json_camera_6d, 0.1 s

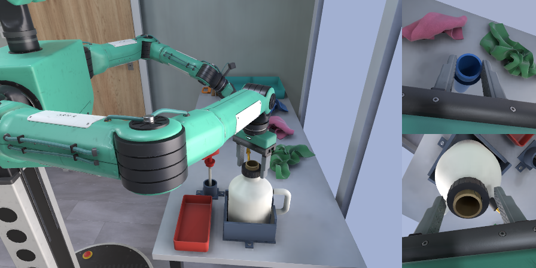R 145 95 800, 3 88 48, -68 -34 66, 72. L 191 -142 1235, 80 50 34, 8 47 -88, 36. Base. Camera 685, -3 -88 -48
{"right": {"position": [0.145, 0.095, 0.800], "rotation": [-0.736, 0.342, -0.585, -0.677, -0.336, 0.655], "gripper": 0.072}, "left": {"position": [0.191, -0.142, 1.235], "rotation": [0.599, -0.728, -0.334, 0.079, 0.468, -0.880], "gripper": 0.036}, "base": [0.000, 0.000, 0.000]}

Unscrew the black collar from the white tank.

{"right": {"position": [0.145, 0.095, 0.799], "rotation": [-0.945, 0.182, -0.271, -0.325, -0.442, 0.836], "gripper": 0.072}, "left": {"position": [0.191, -0.142, 1.235], "rotation": [0.599, -0.728, -0.333, 0.079, 0.468, -0.880], "gripper": 0.023}, "base": [0.000, 0.000, 0.000]}
